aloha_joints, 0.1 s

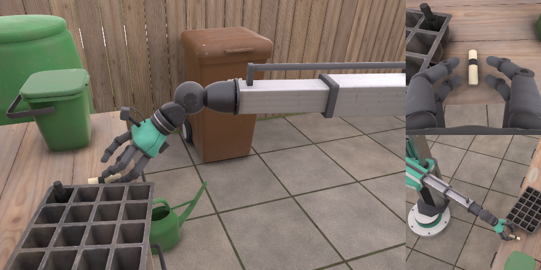R joints -75 181 178 17 -41 68, 261 1002 35, 0 77 -63, 100 0 0, 43, tips 18 -30 146, 18 29 147, -18 29 147, -18 -29 147. Torso joints 721. Camera -356 969 471, 82 -25 -51, -29 -96 0
[-1.318, 0.181, 0.178, 0.293, -0.723, 1.188, 0.34, 0.018, -0.030, 0.146, 0.018, 0.029, 0.147, -0.018, 0.029, 0.147, -0.018, -0.029, 0.147, 0.721]

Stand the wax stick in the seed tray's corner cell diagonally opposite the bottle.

[-1.319, 0.183, 0.180, 0.282, -0.742, 1.198, 0.34, 0.018, -0.030, 0.146, 0.018, 0.030, 0.147, -0.018, 0.030, 0.147, -0.018, -0.030, 0.147, 0.721]
